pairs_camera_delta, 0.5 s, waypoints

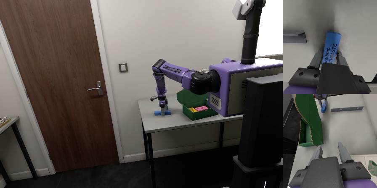R 631 -111 1505, -61 79 9, -27 -32 91, 53. L 186 159 1449, 10 93 35, -9 36 -93, 49. Base. Camera 695, -10 -93 -35

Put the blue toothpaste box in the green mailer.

R: position x=+0 y=+0 z=+0 | L: position x=-1 y=+0 z=-1 grip=-6
